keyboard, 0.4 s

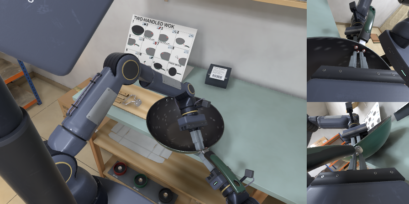R 190 690 461, -51 -10 85, 69 54 48, 7. L 178 677 493, 24 54 -81, -81 -36 -47, 8. Base. Camera 746, 0 67 74, 100 0 0

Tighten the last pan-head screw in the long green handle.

R> a1 r1 w2 x3 L> d2 f2 s4
